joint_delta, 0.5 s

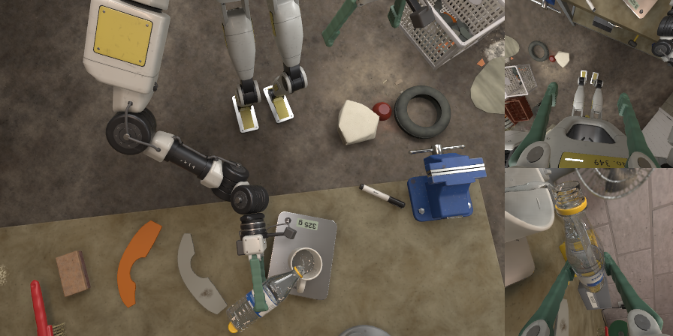R joints 77 32 -84 82 49 -47 -32, 827 -288 120, 98 -18 -8, 5 -14 99, 54. L joints 164 14 -86 116 -80 49 -163, 350 61 401, 0 0 -100, 0 -100 0, 124. Torso joints 480. Camera 676 -266 1045, -18 6 -98, 30 96 0

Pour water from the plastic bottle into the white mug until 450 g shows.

R502499497499506501492498 L500500501501500500501500
